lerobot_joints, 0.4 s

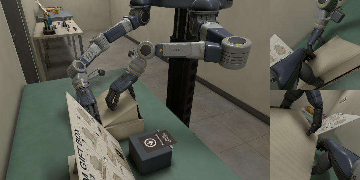R joints 5 67 -75 38 110 -48 -55, 621 81 832, -2 27 -96, 38 89 24, 73, tips 15 3 124, 19 91 126, 4 91 125, -12 91 122, -28 93 108. L joints 48 82 -94 100 61 -59 37, 528 143 901, -3 1 -100, -93 36 3, 84, tips 15 6 123, 21 -93 125, 4 -92 125, -12 -92 122, -27 -93 108. Torso joints 543. Base. Camera 946 689 1328, -59 -65 -48, -73 68 -2
{"right_j1.pos": 5.4, "right_j2.pos": 67.1, "right_j3.pos": -74.8, "right_j4.pos": 38.2, "right_j5.pos": 109.7, "right_j6.pos": -48.2, "right_j7.pos": -55.2, "right_grip.pos": 76, "right_thumb_x.pos": 14.9, "right_thumb_y.pos": 2.9, "right_thumb_z.pos": 124.2, "right_index_x.pos": 19.4, "right_index_y.pos": 90.7, "right_index_z.pos": 125.6, "right_middle_x.pos": 4.1, "right_middle_y.pos": 90.7, "right_middle_z.pos": 125.3, "right_ring_x.pos": -12.5, "right_ring_y.pos": 91.4, "right_ring_z.pos": 121.6, "right_little_x.pos": -28.1, "right_little_y.pos": 92.9, "right_little_z.pos": 107.8, "left_j1.pos": 48.0, "left_j2.pos": 81.7, "left_j3.pos": -93.6, "left_j4.pos": 99.7, "left_j5.pos": 60.8, "left_j6.pos": -58.6, "left_j7.pos": 37.4, "left_grip.pos": 87, "left_thumb_x.pos": 15.1, "left_thumb_y.pos": 6.3, "left_thumb_z.pos": 123.5, "left_index_x.pos": 20.8, "left_index_y.pos": -92.5, "left_index_z.pos": 125.5, "left_middle_x.pos": 3.9, "left_middle_y.pos": -92.3, "left_middle_z.pos": 125.5, "left_ring_x.pos": -12.4, "left_ring_y.pos": -92.2, "left_ring_z.pos": 122.0, "left_little_x.pos": -27.4, "left_little_y.pos": -93.4, "left_little_z.pos": 107.7, "t1.pos": 542.8, "forward.pos": 0.0, "left.pos": 0.0, "turn_left.pos": 0.0}

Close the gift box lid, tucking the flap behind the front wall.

{"right_j1.pos": 5.1, "right_j2.pos": 67.1, "right_j3.pos": -74.7, "right_j4.pos": 37.9, "right_j5.pos": 109.9, "right_j6.pos": -48.5, "right_j7.pos": -55.6, "right_grip.pos": 76, "right_thumb_x.pos": 15.2, "right_thumb_y.pos": 2.9, "right_thumb_z.pos": 124.2, "right_index_x.pos": 21.4, "right_index_y.pos": 90.6, "right_index_z.pos": 124.6, "right_middle_x.pos": 4.1, "right_middle_y.pos": 91.1, "right_middle_z.pos": 125.3, "right_ring_x.pos": -12.5, "right_ring_y.pos": 91.2, "right_ring_z.pos": 121.6, "right_little_x.pos": -28.0, "right_little_y.pos": 93.2, "right_little_z.pos": 108.4, "left_j1.pos": 47.4, "left_j2.pos": 80.7, "left_j3.pos": -94.1, "left_j4.pos": 98.6, "left_j5.pos": 59.3, "left_j6.pos": -57.3, "left_j7.pos": 37.4, "left_grip.pos": 70, "left_thumb_x.pos": 14.3, "left_thumb_y.pos": -9.4, "left_thumb_z.pos": 124.5, "left_index_x.pos": 20.8, "left_index_y.pos": -92.4, "left_index_z.pos": 124.8, "left_middle_x.pos": 3.9, "left_middle_y.pos": -92.7, "left_middle_z.pos": 124.8, "left_ring_x.pos": -12.4, "left_ring_y.pos": -92.5, "left_ring_z.pos": 122.0, "left_little_x.pos": -27.5, "left_little_y.pos": -93.9, "left_little_z.pos": 107.8, "t1.pos": 542.5, "forward.pos": 0.0, "left.pos": -0.1, "turn_left.pos": 0.0}
